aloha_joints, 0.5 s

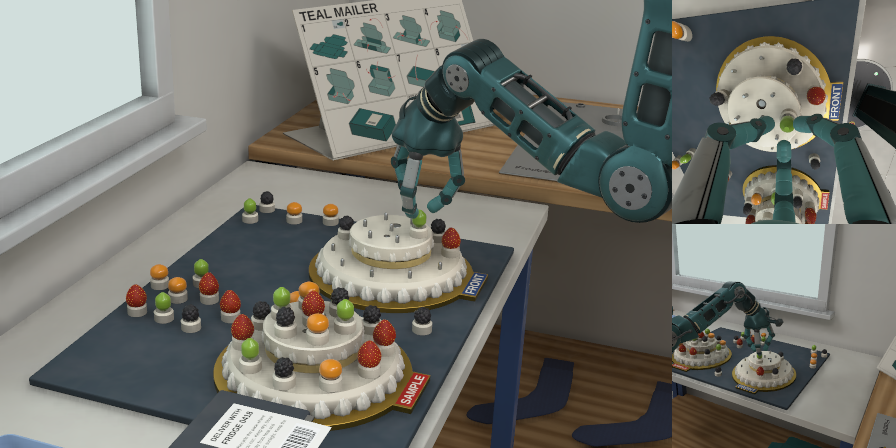R joints 4 -3 120 -11 -71 -166, 437 -53 137, 12 -4 -99, -94 32 -12, 27, tips 0 -22 152, 19 11 152, -19 11 152. Torso joints 829. Base. Camera -253 1100 684, 54 -74 -40, -81 -59 1
[0.077, -0.060, 2.097, -0.195, -1.237, -2.904, 0.18, 0.000, -0.022, 0.152, 0.019, 0.011, 0.152, -0.019, 0.011, 0.152, 0.829, 0.000, 0.000, 0.000]

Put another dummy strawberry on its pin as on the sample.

[-0.146, 0.109, 1.952, -0.270, -1.239, -2.825, 0.18, 0.000, -0.021, 0.152, 0.019, 0.011, 0.152, -0.019, 0.011, 0.152, 0.829, 0.000, 0.000, 0.000]
